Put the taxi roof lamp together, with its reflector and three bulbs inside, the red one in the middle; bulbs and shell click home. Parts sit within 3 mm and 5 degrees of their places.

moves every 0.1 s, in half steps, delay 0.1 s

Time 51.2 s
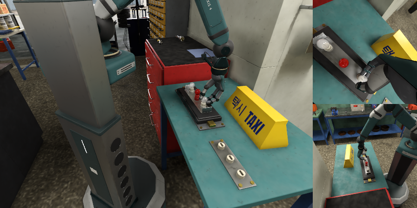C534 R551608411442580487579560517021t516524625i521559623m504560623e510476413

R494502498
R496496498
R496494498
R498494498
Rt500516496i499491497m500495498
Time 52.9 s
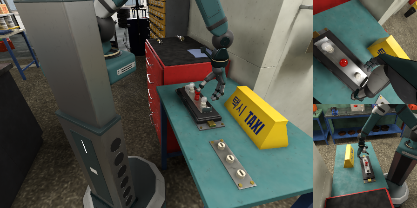C534 R552599410447584486582555518081t515499624i521597625m504594625e504470413

R553438477497500468500t500499500m500502500
R571454466495502464500
R585476458495502462500
R595492452493504460500
R595504452493504462500
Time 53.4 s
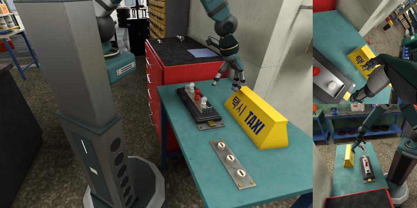C534 R570587402474595483595528515085t515497624i521597626m504597625e497463412

R591512454493502468500
R587520458493502474500
R581524462494502478500
R569524468496502482500
R555522473496502486500
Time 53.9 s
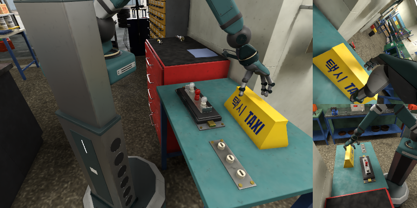C534 R594591391498597478599505511085t515497624i521597626m504597625e506472407

R536518483
R522512491498500496500
R510506496
hold
hold
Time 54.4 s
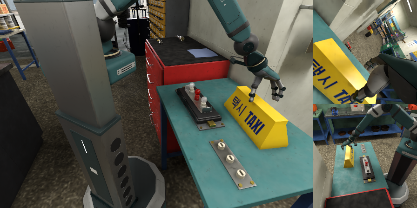C534 R601594388502597476599500511085t515497624i521597626m504597625e511479405

R498510500t500506500i500495500m500494500
R498520500t500512500i500489500m500488500
R500528500t500512500i500489500m500488500
R500528500t500511500i500489500m500488500
R500522502t500511500i500489500m500488500
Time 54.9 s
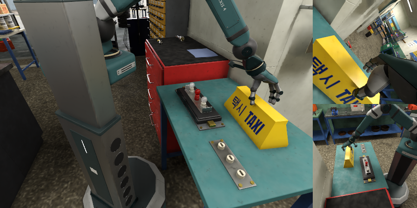C534 R601598388502597476599500511063t515508624i521586626m504585625e512481405

R500512500t500511500i500489500m500488500
R500504500t500510500i500489500m500493500
Rt500496500i500494500m500498500
Rt500502499i500497499m500498499
Rt501512498i500492498m500495498
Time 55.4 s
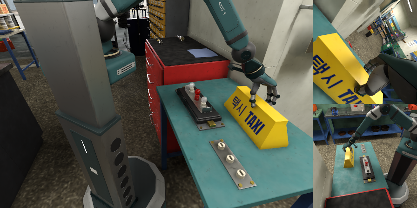C534 R601600388502597476599500511046t515514625i521574626m504575626e514483405

Rt502523496i499488497m500493498
Rt502525495i499486497m500492498
R500494500502502498500t502525495i499485497m501491498
R500486500i500484497
R500466500504504500500
R500446500506506500500m500491498
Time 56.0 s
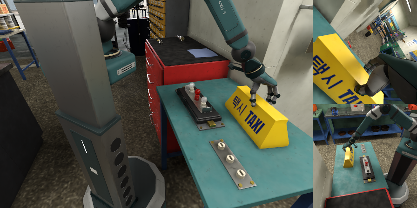C534 R601599388503597477600500510042t515516624i521573626m504573625e513482405

R498424500508508500500
R494410502508510500500
R484404510510510500500
R470408521510510500500
R447426537
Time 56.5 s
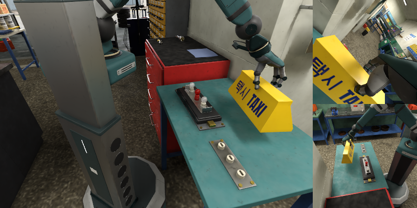C534 R599578389501599484600499501042t515516624i522573626m504573625e504471407

R427446550506500502500
R411470560504496502500
R402486566502492502500
R400496570500488502500
R398500572500488502500
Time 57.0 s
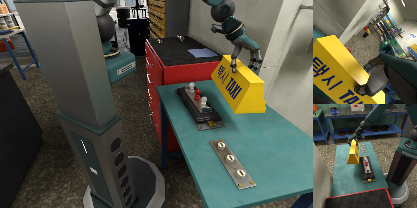C534 R578568403501599487600499504042t515516624i522573626m504573625e487456413

R396502574500486502500
R400504572500486502500
R413514564500486502500
R427528554500488502500
R451546539502492502500
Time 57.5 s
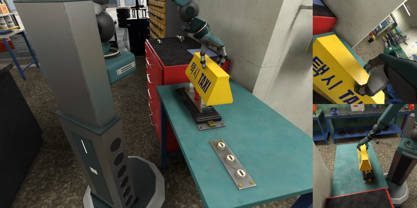C534 R553571420503599487599499516042t515516624i522573626m504573625e470448418

R473556525502494502500
R490556512
R496548506
R498532504500500500500
R498518502
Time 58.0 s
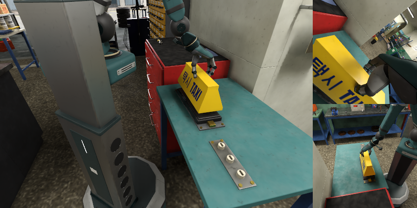C534 R547584424502599488598500519042t515516624i522573626m504573625e479452420

R500506502
hold
R500498502
hold
hold
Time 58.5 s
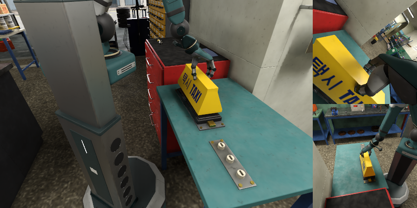C534 R547586424503599488598500519042t515516624i522573626m504573625e481453420

hold
hold
R500498502
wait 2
R500500498
R500504494
